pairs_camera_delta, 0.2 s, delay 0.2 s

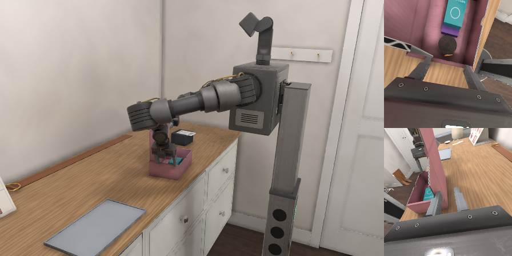R -162 8 1876, -27 57 -77, -96 -12 24, 30. L -128 173 1580, 8 75 66, 97 11 -24, 79. Base. Camera 708, 4 -96 -28

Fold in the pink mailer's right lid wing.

R: position x=+29 y=+11 z=-32 rotation rx=+0.2 ry=+0.2 rz=-0.2 grip=+27 | L: position x=+0 y=+7 z=+1 rotation rx=-0.6 ry=-0.1 rz=+0.4 grip=+1
